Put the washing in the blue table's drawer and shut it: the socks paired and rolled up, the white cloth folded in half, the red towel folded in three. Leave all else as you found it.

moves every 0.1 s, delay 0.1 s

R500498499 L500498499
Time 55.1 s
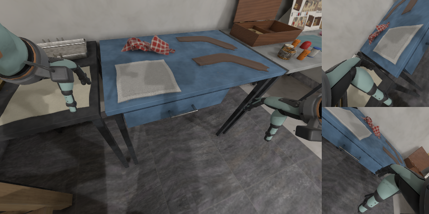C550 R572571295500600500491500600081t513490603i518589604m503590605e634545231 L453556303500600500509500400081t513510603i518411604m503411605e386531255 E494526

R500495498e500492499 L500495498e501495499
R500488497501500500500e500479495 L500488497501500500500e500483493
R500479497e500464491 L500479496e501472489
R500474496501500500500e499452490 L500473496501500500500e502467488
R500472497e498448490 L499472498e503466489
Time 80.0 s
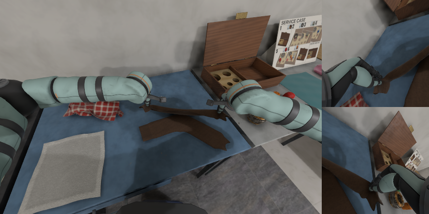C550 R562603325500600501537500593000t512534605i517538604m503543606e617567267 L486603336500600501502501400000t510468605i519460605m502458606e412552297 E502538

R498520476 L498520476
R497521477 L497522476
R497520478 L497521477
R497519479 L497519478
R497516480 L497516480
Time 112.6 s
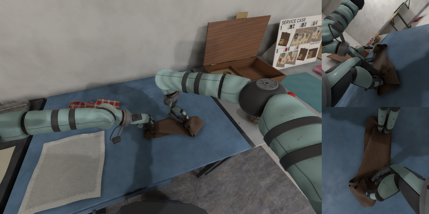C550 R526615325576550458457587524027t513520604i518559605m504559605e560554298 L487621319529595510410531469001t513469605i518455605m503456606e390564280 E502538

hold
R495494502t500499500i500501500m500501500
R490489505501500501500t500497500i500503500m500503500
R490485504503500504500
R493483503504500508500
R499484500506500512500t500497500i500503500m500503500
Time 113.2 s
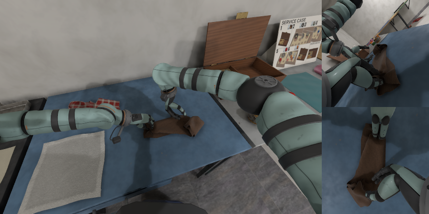C550 R522611327574554459453584527032t513517604i518561605m504561605e558552298 L487621319529595510410531469001t513469605i518455605m503456606e390564280 E502538

R504487497508500515500
R507487496509500516500t500497500i500503500m500503500
R508487495508500515500
R510488495508500515500t500496500i500503500m500503500
R513489494508500516500i500503500
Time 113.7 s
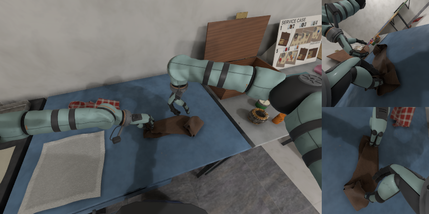C550 R523605327555578470432563538038t513514604i518565605m504565605e576550296 L487621319529595510410531469001t513469605i518455605m503456606e389564280 E502538

R523489492509502515500
R533489489509504514500t500499500i500501500
R543490487509506514500
R549491485509506513500t500501500i500499500
R551492485509506513500
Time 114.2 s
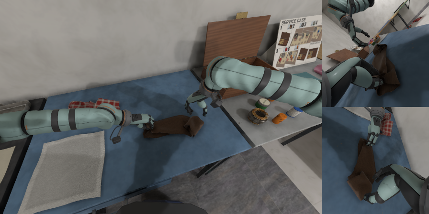C550 R539600322529594484421533552043t512511604i518567605m504567606e605552282 L487621319529595510410531469001t513469605i518455605m503456606e389564280 E502538

R550492485509506513500m500499500
R550492485509506513500
R551493485509506514500t500501500
R551493485509506514500
R549493485509506513500m500499500
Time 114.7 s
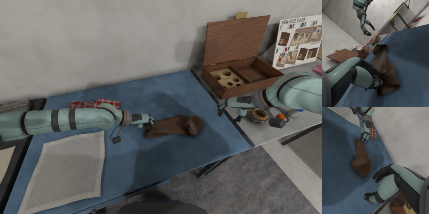C550 R569596314500600502424498565041t513513604i518566605m504566606e632543241 L487621319529595510410531469001t513469605i518455605m503456606e389564280 E502538

R541493487508505511500i500499500
R531495491506504508500
R518497496503503504500
R506498499501501501500
hold
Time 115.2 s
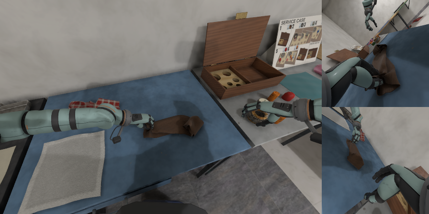C550 R583594311487598512429483569040t513513604i518566605m504565605e631528227 L487621319529595510410531469001t513469605i518455605m503456606e389564280 E502538

hold
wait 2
R499498498
R498498498
hold
hold
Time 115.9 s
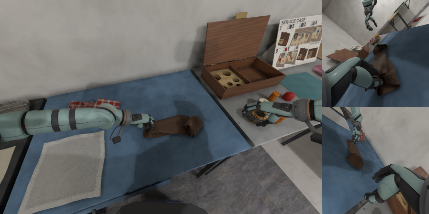C550 R583594310488598512429483569040t513513604i518565605m504565605e631528227 L487621319529595510410531469001t513469605i518455605m503456606e389564280 E502538

hold
L505490500500503503500e508486510
L511480501499507506500e515475518
R501499498 L517472502498510509500
L521467502498512511500
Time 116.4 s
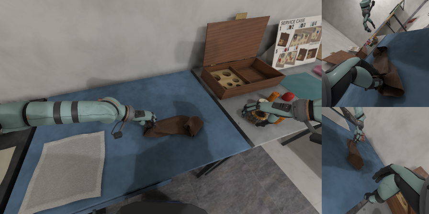C550 R583595310488598512429483569040t513513604i518565605m504565605e631529228 L490616320524597507406525475001t513469605i518455605m503456606e392558284 E502538

L524467502498512511500
L526469502498512511500
L529472503499512508500
L534474505499510505500
L536477506500509503500
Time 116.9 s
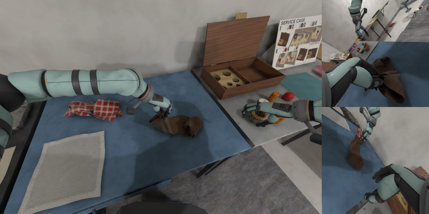C550 R583595310488598512429483569040t513513604i518565605m504565605e631528227 L506599322505600500400505498001t514470605i518455605m503457606e414545298 E502538

L537479505501510503500
L537480505501510503500
L537482504500510503500
L538489499501511504500
L539498493502512504500e551499502
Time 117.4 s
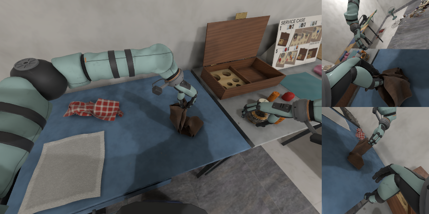C550 R583595310488598512429483569040t513513604i518565605m504565605e631528227 L527590324498600500402498519001t514470605i518455605m503457606e439543303 E502538

L537508488502512504500
L534515484502512504500
L532519482502513504500
L530521483502512504500
L525521485502508502500
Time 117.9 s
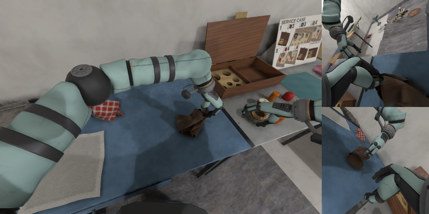C550 R582594310488598512429483569040t513513604i518565605m504565605e631528227 L547599317490599504410489542001t514470605i518455605m503457606e464547299 E502538

L520521488501504501500
L515521490
L512521492501501500500
L511522493
L511521493
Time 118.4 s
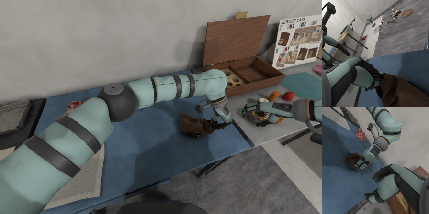C550 R582594310488598512429483569040t513513604i518565605m504565605e630528227 L555611312489599506412487546001t515470605i518455605m503458606e473554295 E502538

L509518493
L507513495t500479491
L504506496t500486494i499506497m500501498
L501500497t499500498i499494499m500491499
L500497498t498510499i499487500m500487500
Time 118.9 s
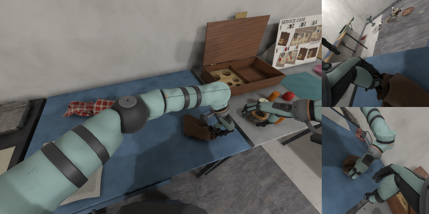C550 R582595310488598512429483569040t513513604i518565605m504565605e630528227 L560619310489599506412487546002t514470605i518454605m503457605e480560291 E502538

L500497498t498513500i500486500m500487500
L501497498t498513500i500488500m500488500
L501497498t500506500i500495500m500494500
L501497497i500499500
Lt500499500
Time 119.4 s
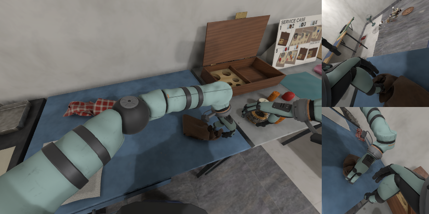C550 R582595310487598512429483569040t513513604i518565605m504565605e630528227 L561618309489599506412487546030t513482604i518439605m503440605e481559290 E502538

hold
L499498498
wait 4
L497498499e501497500
hold
L497497499
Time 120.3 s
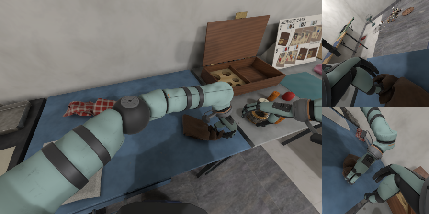C550 R582594310487598512429483569040t513513604i518565605m504565605e630528227 L561618309489599506412487546028t512481604i518440605m503440605e481558291 E502538

hold
hold
hold
hold
L500490498t500502500i500499500m500499500
L500481498t500504500i500497500m500496500
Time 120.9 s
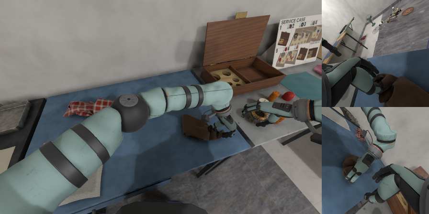C550 R582594310487598512429483569040t513513604i518565605m504565605e630528227 L561617309489599506412487546028t512481604i518440605m503440605e480558291 E502538

L499474498i500496500
L498470499500498499500e497478504
L491474502500493498500t500502500e486476510
L483481507500487497500e473481514
L478487510500484496500
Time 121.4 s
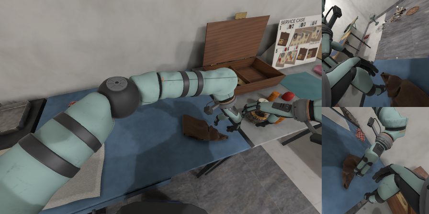C550 R582595310487598512429482569040t513513604i518565605m504565605e630528227 L559605310490599506408489539036t512485604i518436605m503436605e476548294 E502538

L476489510500483496500
L476491510501483496500
L476490510501483496500
L476490510500483496500
L476490510500483496500e476477501
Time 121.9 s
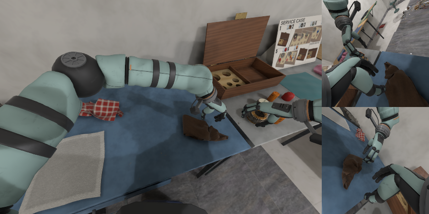C550 R582595310487598512429483568040t513513604i518565605m504565605e631528227 L547599317497600505400497506037t512485604i518436605m503436605e457538301 E502538

L476490510500483496500e479476499
L476490511500483497500
L476490511501483497500
L476490510501483496500
L476490510500483496500
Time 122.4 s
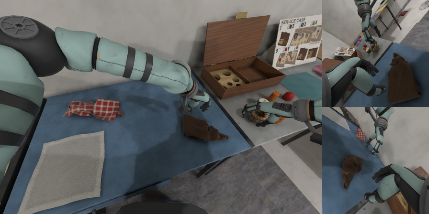C550 R582595310487598512429483568040t513513604i518565605m504565605e631528227 L534595323503600506404504473037t512485604i518436605m503436605e445524299 E502538

L476491510500482496500
L475492509500482496500e491481492
L476492508500483497500
L475494507501483497500
L474496506501482496500
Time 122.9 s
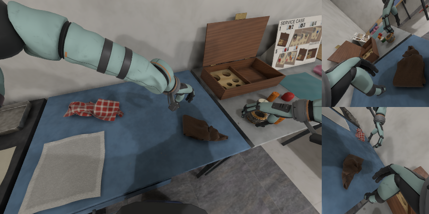C550 R583595310487598512429483569040t513513604i518565605m504565605e631529228 L521591329508599508418511444037t512485604i518436605m503436605e437513296 E502538

L473497506500482497500
L473500504499482499500
L473502502498482500500
L471504500498482500500
L470505500498482501500e490500497
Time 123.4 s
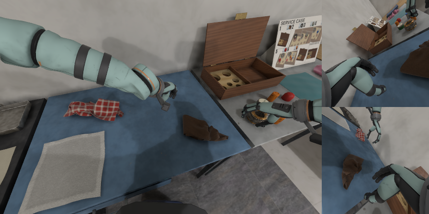C550 R583595310487598512429483569040t513513604i518565605m504565605e631529228 L504592332508599510446513417037t512485604i518436605m503436605e423516294 E502538

L470506500498482501500e492499497
L470506500498482500500e491500497
L470506500498482500500e490500497
L470506499498483501500e493499497
L470506499499483501500e493499497
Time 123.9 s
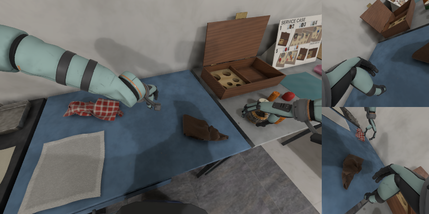C550 R583595310488598512429483568040t513513604i518565605m504565605e631528227 L488596333505600508477509403037t512485604i518436605m503436605e418515292 E502538

L471506499499482500500e494501498
L470506500498482500500e494499497
L470505500498482501500e493498497
L470506500498482501500e493501498
L470505500498483500500e495502498
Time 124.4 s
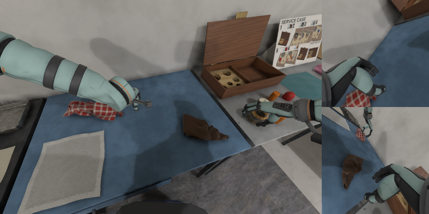C550 R583594310488598512429483568040t513513604i518565605m504565605e631528227 L472599333503600506512506401037t512485604i518436605m503436605e413515290 E502538

L470506500498483500500
L470506500499482501500
L470506500499482501500
L470506500498482500500
L470506500498482500500
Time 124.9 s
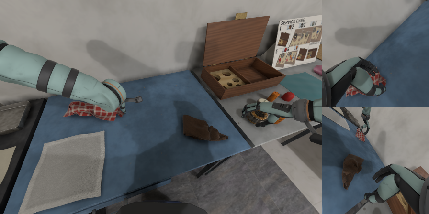C550 R583595310487598512429483569040t513513604i518565605m504565605e631528227 L457603333501600504541503409037t512485604i518436605m503436605e410516289 E502538

L470506500498482501500
L471505499498483501500
L476504499499486500500
L481503500499489500500
L489501500500494500500
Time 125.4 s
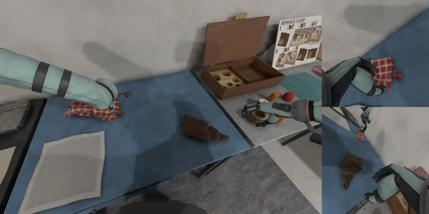C550 R583595310488598512429483569040t513513604i518565605m504565605e631528228 L441607334500600500568500427037t512485604i518436605m503436605e406517287 E502538

hold
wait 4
L500499499
hold
L500499500
hold
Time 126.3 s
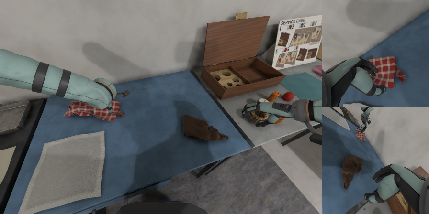C550 R583595310488598512429483569040t513513604i518565605m504565605e631528227 L441607334500600501569500428037t512485604i518436605m503436605e406517287 E502538

hold
L499513498
L499528498
L499531499e502526511
L500526500500500500500e499529509
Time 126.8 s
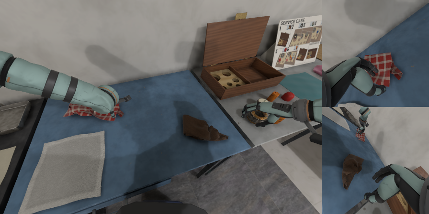C550 R583595310488598512429483569040t513513604i518565605m504565605e631528228 L441617334500600500569500428037t512485604i518436605m503436605e407524291 E502538

L499520499e499521506
L499513499e500515504
L500505499e500507502
hold
L499500499
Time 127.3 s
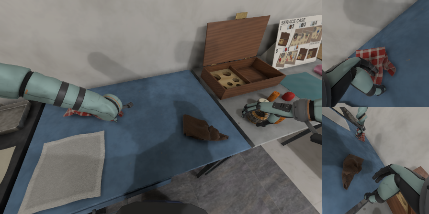C550 R583594310488598512429483569040t513513604i518565605m504565605e631528227 L441624334500600501569500428037t512485604i518436605m503436605e407530293 E502538

L499500499t500497500i500502500m500502500
Lt500495500i500504500m500504500
hold
Lt500496500i500504500m500504500
Lt500496500i500504500m500504500
Li500504500
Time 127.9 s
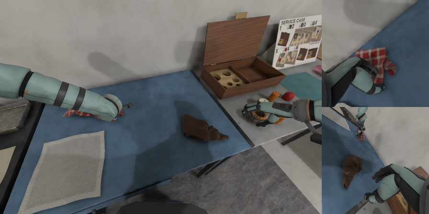C550 R583595310488598512429483569040t513513604i518565605m504565605e631528227 L441624334500600501569501428027t512480604i518440605m503441605e406530293 E502538

Lt500497500m500504500
Lt500497500i500504500
Lt500496500i500504500m500504500
hold
Lt500496500i500504500m500504500
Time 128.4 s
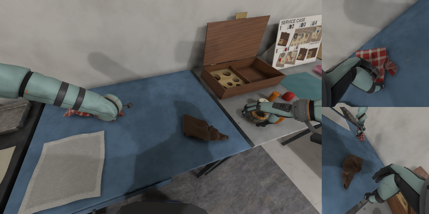C550 R583595310488598512429483569040t513513604i518565605m504565605e631528228 L441624334500600501569500428019t512477604i518445605m503446605e406530293 E502538

Lt500496500i500504500m500504500
Lt500496500
Lt500495500i500504500m500504500
Lt500495500i500504501m500504501
Lt500494500m500504501
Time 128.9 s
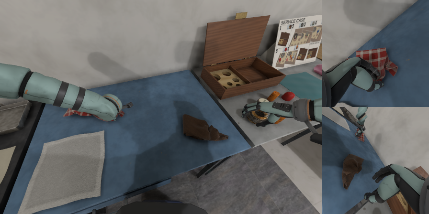C550 R583595310487598512429483569040t513513604i518565605m504565605e631528228 L441623334500600501569500428012t512474605i518449605m503451605e406530293 E502538

Lt500494500i500505500m500504500
Lt500495500i500507500m500506500
Lt500494500i500507500
Lt500494500i500507499m500505500
Lt500492499i500507498m500506500
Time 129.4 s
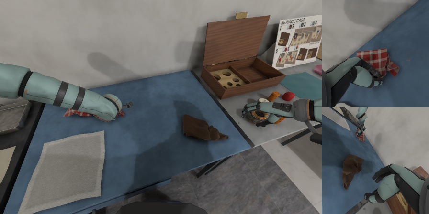C550 R583595310487598512429483569040t513513604i518565605m504565605e631528228 L440623334500600501569501428000t513468606i518455606m503456606e406530293 E502538

Lt501491497m501504498
Lt501485495i499511496m501505498
Lt502479492i498514494m501507496
hold
Li497513495
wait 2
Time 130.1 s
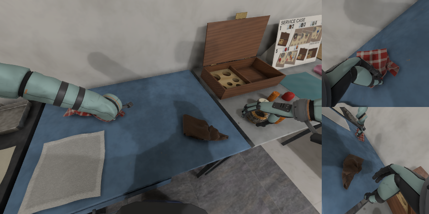C550 R583595310488598512429483569040t513513604i518565605m504565605e631528228 L441623334500600501569500428000t513469606i520457606m503458606e406530293 E502538

L499491499
L499479499
L497468498
L494460496
L488454495
